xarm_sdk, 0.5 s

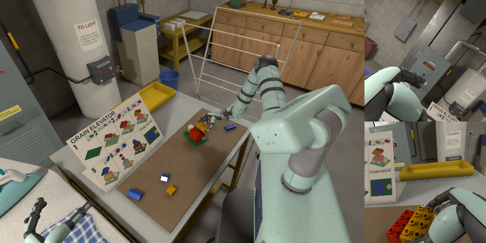R 329 -495 96, 50 60 -62, 77 -64 0, 39, tips 13 5 105, 13 76 106, 5 38 53. L 509 206 495, 17 -98 -13, -98 -18 3, 81, tips 13 10 103, 18 -89 104, 3 -89 105. Base. Camera 228 335 893, 19 -71 -68, -97 -24 -1
right.set_servo_cartesian([329.2, -495.0, 96.0, -179.7, -51.5, 50.1])
right.set_gripper_position(413)
right.move_thumb(12.7, 4.9, 104.7)
right.move_index(12.5, 75.7, 105.6)
right.move_middle(5.3, 37.6, 53.4)
left.set_servo_cartesian([508.6, 205.8, 495.0, 168.0, -82.3, -67.9])
left.set_gripper_position(850)
left.move_thumb(12.7, 10.3, 103.3)
left.move_index(17.8, -89.0, 104.3)
left.move_middle(3.4, -89.5, 105.3)
base.move(0.0, 0.0, 0.0)

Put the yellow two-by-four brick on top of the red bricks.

right.set_servo_cartesian([333.0, -505.8, 82.9, -180.1, -51.5, 46.4])
right.set_gripper_position(249)
right.move_thumb(13.4, 19.1, 104.1)
right.move_index(14.0, 61.4, 105.5)
left.set_servo_cartesian([508.0, 205.3, 495.3, 168.3, -82.4, -68.3])
base.move(0.1, 0.0, 0.0)
